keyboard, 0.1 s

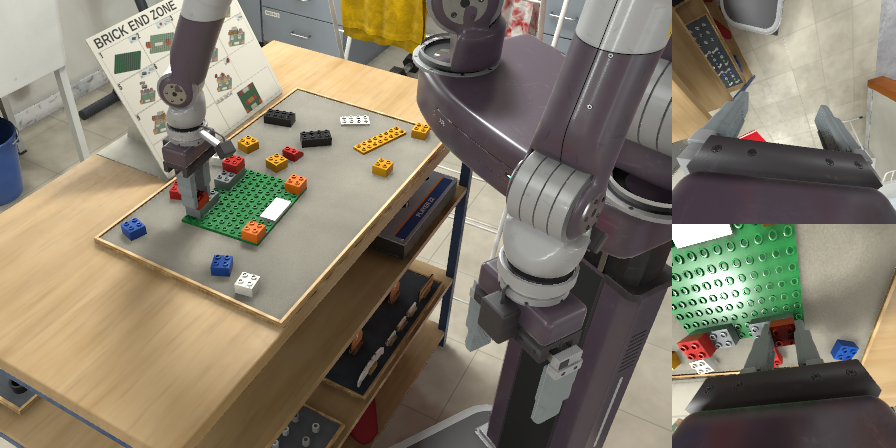R -245 778 1054, 0 100 0, -43 0 -90, 30. L 185 573 479, 0 100 0, 49 0 -87, 94. Base. Camera 832, 1 62 78, 100 -1 0

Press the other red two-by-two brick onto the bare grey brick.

R> z16
